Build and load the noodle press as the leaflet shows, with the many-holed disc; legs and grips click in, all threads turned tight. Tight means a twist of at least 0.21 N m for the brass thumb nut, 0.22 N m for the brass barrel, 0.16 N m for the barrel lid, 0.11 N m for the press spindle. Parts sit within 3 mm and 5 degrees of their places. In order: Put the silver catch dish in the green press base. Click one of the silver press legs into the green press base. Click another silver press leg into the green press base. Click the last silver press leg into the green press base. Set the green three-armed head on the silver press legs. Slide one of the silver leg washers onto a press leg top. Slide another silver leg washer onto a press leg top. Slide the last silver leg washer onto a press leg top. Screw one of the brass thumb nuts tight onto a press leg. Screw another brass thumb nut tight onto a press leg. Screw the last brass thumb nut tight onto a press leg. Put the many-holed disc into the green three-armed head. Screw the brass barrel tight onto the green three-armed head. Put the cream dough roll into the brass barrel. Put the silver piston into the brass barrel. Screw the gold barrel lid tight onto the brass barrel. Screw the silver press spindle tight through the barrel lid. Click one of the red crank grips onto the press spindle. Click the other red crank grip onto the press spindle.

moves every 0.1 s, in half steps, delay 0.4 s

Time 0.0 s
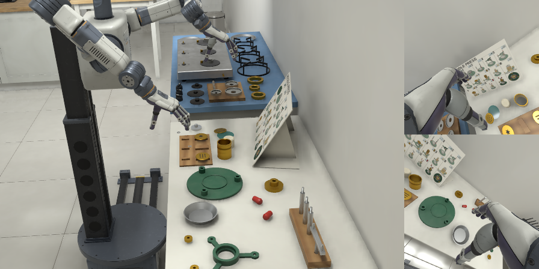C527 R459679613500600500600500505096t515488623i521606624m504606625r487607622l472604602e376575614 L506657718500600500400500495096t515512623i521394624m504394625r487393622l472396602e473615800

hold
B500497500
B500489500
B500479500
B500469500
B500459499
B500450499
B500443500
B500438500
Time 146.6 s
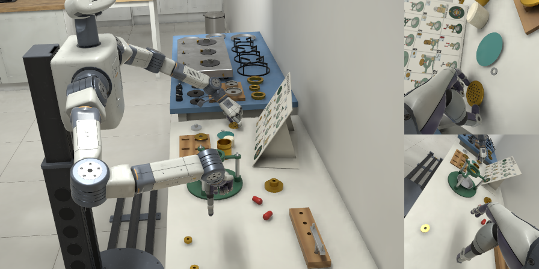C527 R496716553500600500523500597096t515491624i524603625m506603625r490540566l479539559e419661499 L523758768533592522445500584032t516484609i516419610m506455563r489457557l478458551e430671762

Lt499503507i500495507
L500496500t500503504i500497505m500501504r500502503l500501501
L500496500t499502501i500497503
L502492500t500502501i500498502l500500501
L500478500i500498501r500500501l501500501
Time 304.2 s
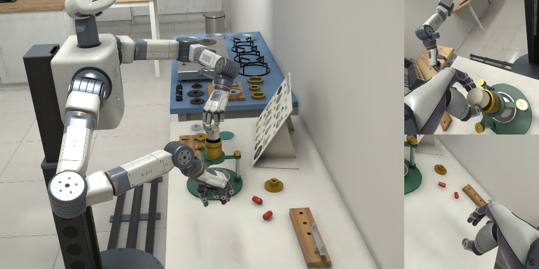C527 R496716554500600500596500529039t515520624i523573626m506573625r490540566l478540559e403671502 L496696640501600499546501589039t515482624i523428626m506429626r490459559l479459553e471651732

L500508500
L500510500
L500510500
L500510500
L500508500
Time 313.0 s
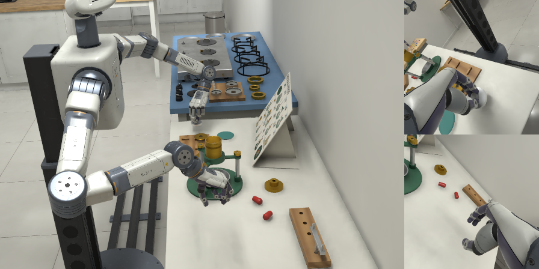C527 R496716554500600499596500529039t515520624i523573626m506573625r490540566l478540559e403671502 L476743757500600501545499589008t515467624i525444626m507444625r490460558l479461553e422656770

L520442383i496512495m500507497r499499499e529496491
L520442381r500498499l500499500
L520444381
L520444381
L521444379
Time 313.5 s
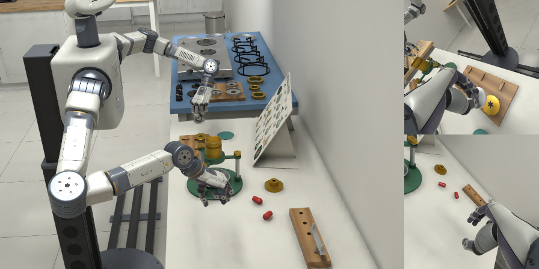C527 R496716554500600499596500529039t515520624i523573626m506573625r490540566l478540559e403671502 L481727728500600500545500589006t515466624i525444626m505445625r490458557l478459551e424651771

L520446381e568500463
L518446381500502500500e573498455
L519446379e576496448
L521450379e577496440
L521452379e578492432
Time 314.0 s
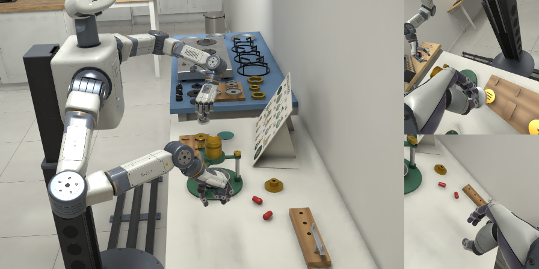C527 R496716554500600499596500529039t515520624i523573626m506573625r490540566l478540559e403671502 L487711695500600500545500589007t515466624i524444626m506445625r490457556l478458551e437652765

L521456379e574490425
L518462385e566492422
L517480399e554496427
L513500415e541504436
L507526448e520514462
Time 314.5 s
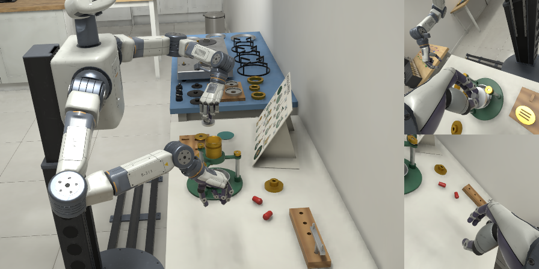C527 R496716554500600499596500529039t515520624i523573626m506573625r490540566l478540559e403671502 L492697662500600501546500589007t515466624i524444626m506445625r490457556l478458551e458650750

L504540480e503520486
L500530498e498514498
hold
hold
hold
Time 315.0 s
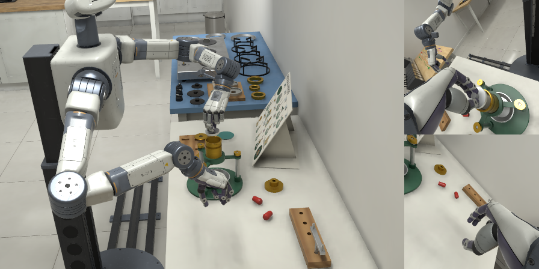C527 R496716553500600499596500529039t515520624i523573626m506573625r490540566l478540559e403671502 L496696641499600501546500589007t515466624i524444626m506445625r490457556l478458551e471650732

L502500500
L502504500
L502508502
L500510502
L500508500
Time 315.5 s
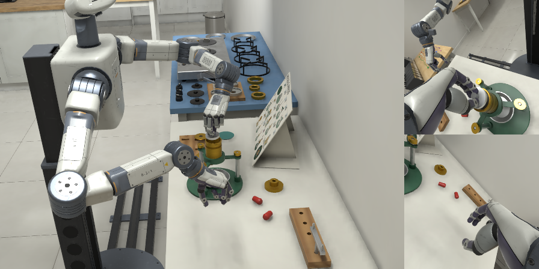C527 R496716553500600500596500529039t515520624i523573626m506573625r490540566l478540559e403671502 L496700641500600500546500589007t515466624i524444626m506445625r490457556l478458551e471652732

L500506500
L500506500t501483494i497513495m500505497
L500508500
L500510500
L500510500
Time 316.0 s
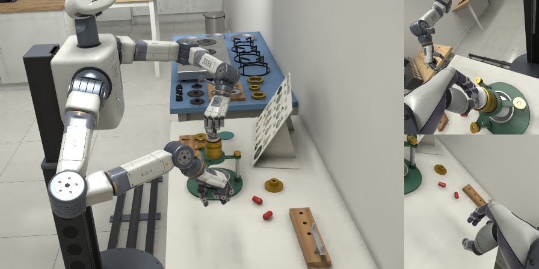C527 R496716554500600500596500529039t515520624i523573626m506573625r490540566l478540559e403671502 L496702641500600500546500589007t515466624i524444626m506445625r490457556l478458551e471653732

L500510500
L500500500
hold
hold
hold
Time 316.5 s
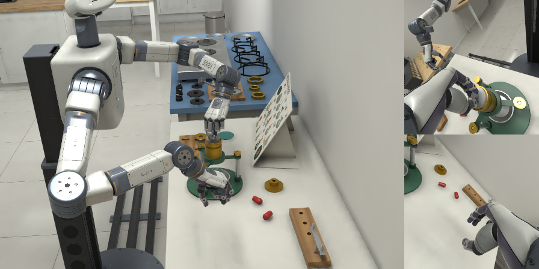C527 R496716554500600500596500529039t515520624i523573626m506573625r490540566l478540559e403671502 L496704641500600500546500589007t514466624i524444626m506444625r490457556l478458551e471654731

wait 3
L500500502
L500504500500500502500
L500506500t504483494m499507497
L500508500
L500508500
L500508500
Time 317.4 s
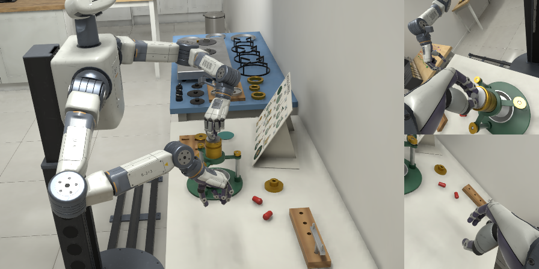C527 R496716554500600500596500529039t515520624i523573626m506573625r490540566l478540559e403671502 L496704641500600500546500589007t514465624i524444626m506444625r490457556l478458551e471654731

L500508500
L500508500
L500506500
hold
hold
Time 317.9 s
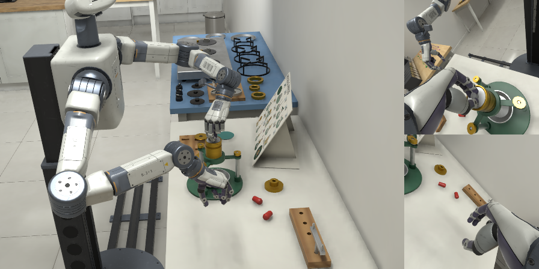C527 R496716554500600500596500529039t515520624i523573626m506573625r490540566l478540559e403671502 L496706641499600500546500589006t514466624i524444626m505445625r490457556l478458551e470655731

Lt503485495m500505498
L500498500500502500500t501493498i499506498m500502499
Lt500501500i500499500m500499500
Lt500502500i500497500m500497500
Lt500504500i500495500m500495500
L500496500t500507500i500490499m500492500r500501502l500501501
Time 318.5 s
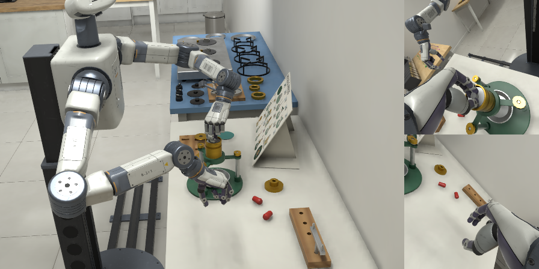C527 R496716554500600500596500529039t515520624i523573626m506573625r490540566l478540559e403671502 L496707641499600500546500589007t514466624i524444626m505445625r490457556l478458551e470656731

L500492500t501505500i499492499r500500504l501502505
L500490500t501501500i499496499m501496500r500501504l500501503
L500490500r500503504l501502505
L502486500500498500500t500504500i500496500m501493500r500503504l500500503
L518472498500490500500t500514500i500487500m500485500r500502504
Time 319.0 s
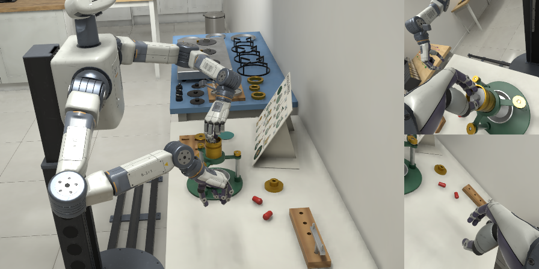C527 R496716554500600500596500529039t515520624i523573626m506573625r490540566l478540559e403671502 L496707641499600500547501588020t514472624i524436626m505438625r490457557l478458551e470656731

L541464494500478500500r500500502l500500502
L571492489500462500500r500500502
L596534486500448500500r500500502e508504481
L608564485500436498500l501500501e509514475
L608574485500426498500e509518471
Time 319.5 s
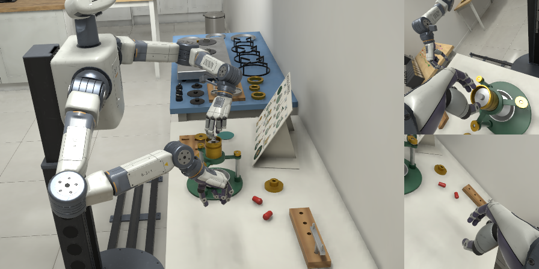C527 R496716554500600500596500529039t515520624i523573626m506573625r490540566l478540559e403671502 L499701641499600500542501591039t515480625i523426625m506426625r490460564l478460557e471654731

L604580485500422498500
L602580487500422496500l500501501
L598584486500426496500
L596584486500430498500
L582582486500442498500
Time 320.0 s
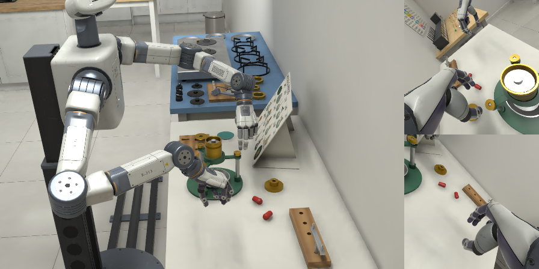C527 R496716554500600499596500529039t515520624i523573626m506573625r490540566l478540559e403671502 L522711637499600500494500600050t515486624i523421625m506421625r490460566l479460559e474655725

L563576491500458496500
L537570494500474496500e498528443
L514562497502486496500e496524459
L504538500
L502514500
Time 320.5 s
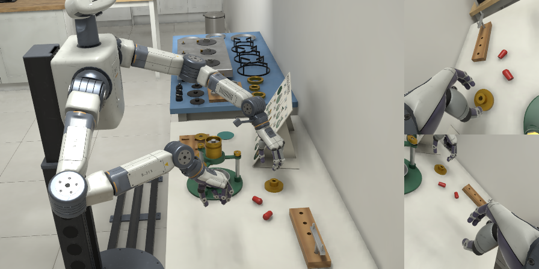C527 R496716553500600499596500529039t515520624i523573626m506573625r490540566l478540559e403671502 L550735634499600499432500574050t515486624i523421625m506421625r490460566l479461560e477663708

L500502500500500500500
hold
hold
L500514500
L500526500
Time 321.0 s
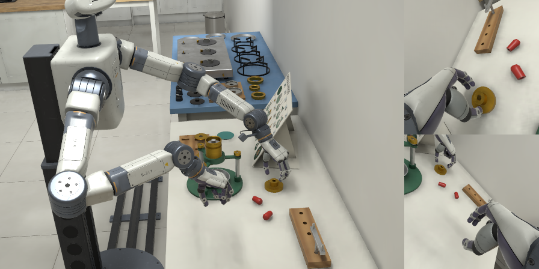C527 R496716554500600499596500529039t515520624i523573626m506573625r490540566l478540559e403671502 L553745633500600500426500567050t515486624i523421625m506421625r490460566l479461560e476668698

L498528500
L500524500
L500520500
L500514498
L502506500
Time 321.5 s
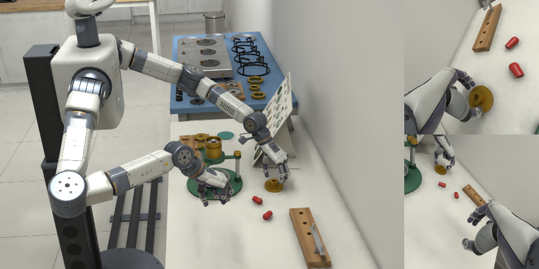C527 R496716554500600499596500529039t515520624i523573626m506573625r490540566l478540559e403671502 L553749633500600500426500567050t515486624i523421625m506421625r490460566l479461560e475670697

hold
hold
Lt500495500i500505500m500504500
hold
Lt500495500m500504500
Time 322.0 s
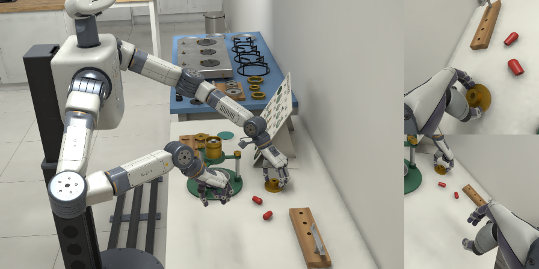C527 R496716554500600500596500529039t515520624i523573626m506573625r490540566l478540559e403671502 L553752633500600500426500567050t515486624i523421625m506421625r490460566l479461560e474673694

Lt500496500i500505500m500504500
Lt500496500i500505500m500504500
Lt500496500i500505500m500504500
Lt500496500i500505500m500504500
Lt500496500i500505500m500504500
Lt500495500i500505500m500504500
